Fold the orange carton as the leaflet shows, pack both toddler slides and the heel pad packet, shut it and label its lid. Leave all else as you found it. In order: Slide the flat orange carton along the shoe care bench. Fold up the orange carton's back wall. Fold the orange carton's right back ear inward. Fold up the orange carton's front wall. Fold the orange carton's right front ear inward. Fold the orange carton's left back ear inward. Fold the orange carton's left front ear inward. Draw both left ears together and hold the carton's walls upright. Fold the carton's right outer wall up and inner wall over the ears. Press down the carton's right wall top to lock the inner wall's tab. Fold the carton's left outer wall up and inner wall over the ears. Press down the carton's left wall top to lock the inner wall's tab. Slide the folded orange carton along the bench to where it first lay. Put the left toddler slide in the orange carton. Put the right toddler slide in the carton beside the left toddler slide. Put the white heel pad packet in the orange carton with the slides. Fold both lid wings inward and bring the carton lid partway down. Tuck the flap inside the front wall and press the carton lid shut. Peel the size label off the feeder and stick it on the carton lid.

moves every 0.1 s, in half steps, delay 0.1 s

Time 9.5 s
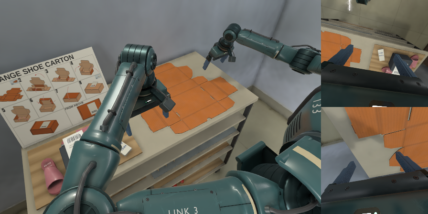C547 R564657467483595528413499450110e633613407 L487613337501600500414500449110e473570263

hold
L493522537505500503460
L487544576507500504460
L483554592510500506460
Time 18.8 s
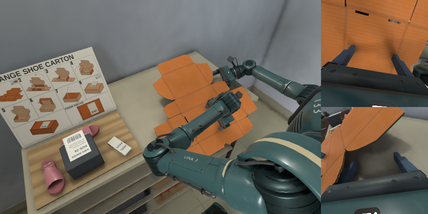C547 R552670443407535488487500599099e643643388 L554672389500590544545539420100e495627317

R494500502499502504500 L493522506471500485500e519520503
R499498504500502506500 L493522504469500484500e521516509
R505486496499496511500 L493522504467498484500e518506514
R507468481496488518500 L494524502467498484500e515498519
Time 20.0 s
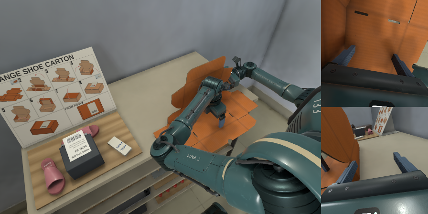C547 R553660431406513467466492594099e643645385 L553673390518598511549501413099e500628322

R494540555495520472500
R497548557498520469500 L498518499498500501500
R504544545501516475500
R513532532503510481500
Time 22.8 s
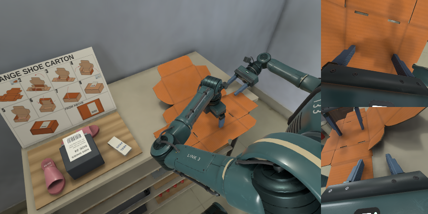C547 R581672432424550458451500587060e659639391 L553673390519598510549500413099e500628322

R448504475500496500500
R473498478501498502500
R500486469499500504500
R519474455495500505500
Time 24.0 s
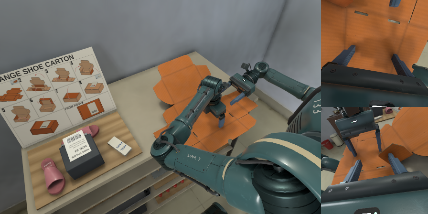C547 R565663408420535452449500586076e661647381 L553673390519598510549500413099e500628322

R457520495503500495500
R461528502505500495500
R474522505503500495500
R490510503501500498489
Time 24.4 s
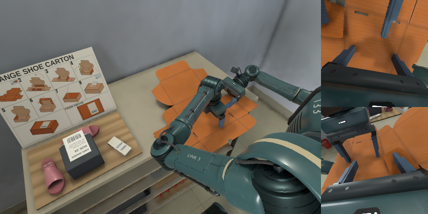C547 R554667406421538453449500586095e652648382 L553673390519598510549500413099e500628322

R503500503498500501500
R510494506497500503481
R515492508497500505500
R517492508497500505486
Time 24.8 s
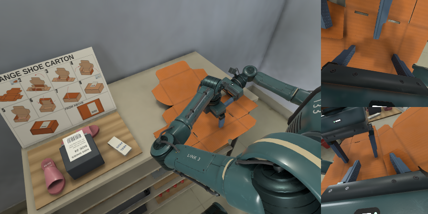C547 R555667407420537453449500586075e653648382 L553673390519598510549500413099e500628322

R520492511497500505500
R522492513497500505496
R534494518
R549494526
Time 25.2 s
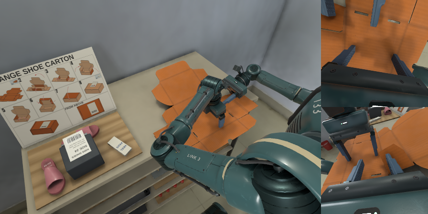C547 R560664409419533452449500586060e657647382 L553673390519598510549500413100e500628322

R556494532
R553496529499500498540
R562500506498502501500 L498506499
R576506475497504505500 L498492499501500502460
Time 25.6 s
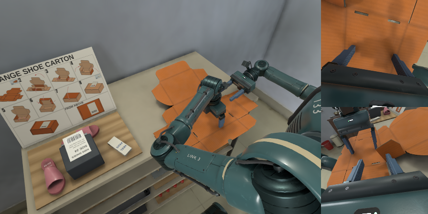C547 R572663416419533452449500586067e664645382 L553673390519598510549500413100e500628322

R585508456496506509500 L493488504501500502460
R584506450495506512500 L489492513502500499460
R577508442494506510500 L486500516500498500460
R570508431494506510500 L484504517500498500460
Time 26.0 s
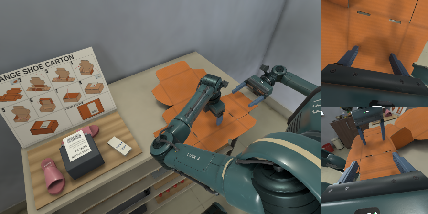C547 R591665406415527455453500589100e683646367 L551672391518598510549500413075e500627323

R560508424493506512500 L484504519500498500500
R554508417493504512500 L482504519
R550510416495504512500 L489510511
R548510419495506512500 L495520504
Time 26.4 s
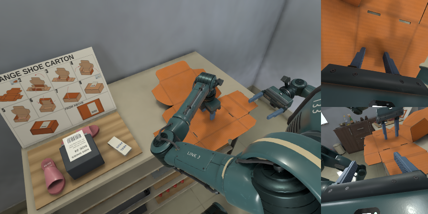C547 R604666389411517458457500590100e695644348 L548672395518598510550500414040e501626324

R537528430495504512500 L500520500
R517552450494502510500
R499568467496502507500
R488570478497502505500
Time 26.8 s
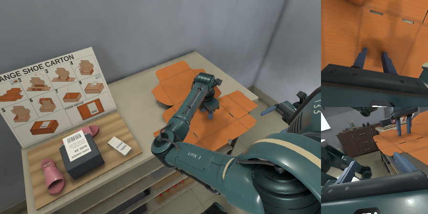C547 R611674375408509461460500592100e696645335 L548673395518598510550500414040e501627324

R470550479
R450522476
R436504472
R428498470
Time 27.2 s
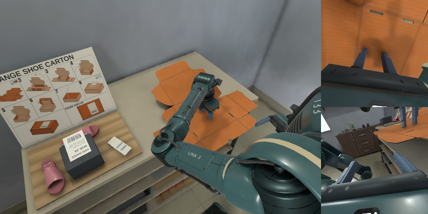C547 R603682370408507461461500592100e690649333 L548673395518598510550500414040e501627324

R432490471
R443484474
R467466484
R486442495
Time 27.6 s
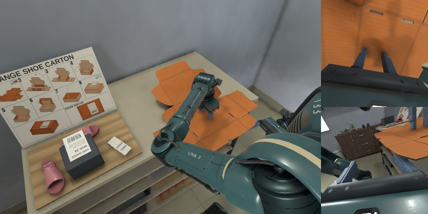C547 R590680363408507461461500592100e687651331 L548673395518598510550500414040e501627324

R489432513499500498500
R481430530501500498500
R472436541496500493500
R467450546488500487500
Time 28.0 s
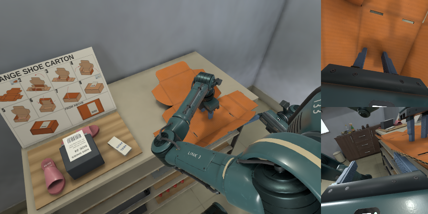C547 R586666367408510462462503592100e689650337 L547673396518598510550499414040e501626324

R466466544481504482500
R469476537476506482500
R472486533476506480500
R473494532475506478500
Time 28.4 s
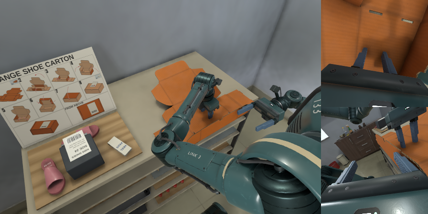C547 R580659374409517462466520592099e688650347 L547673396518598511550500414039e501626324

R475500530477506475500
R472504528478508473500e481498545
R472510528480510472500
R474512526482510474500
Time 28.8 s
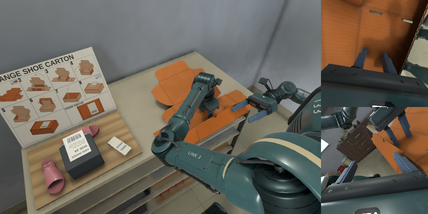C547 R574658381412530463478544587099e684649360 L547673396518598511550500414039e501626324

R481512520488506480500
hold
R504510499505496505500
R517506485518490514500
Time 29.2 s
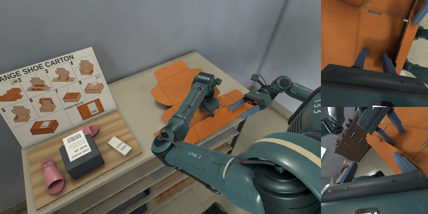C547 R572658383414537464487551585099e682648363 L547673396518598511550500414039e501626324

R527506478526486518500
R532506475526484518490
R540512471527484515500
R547524467528484511500
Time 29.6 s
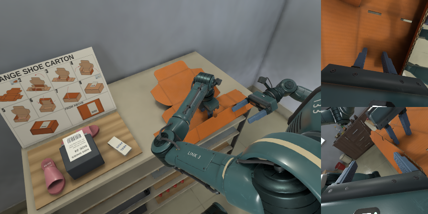C547 R578658378413532461471532590092e688647357 L547673396518598511550500414039e501626324

R549530468526484505500
R547532473526486503485
R545534492525486500500
R546536517523486494500
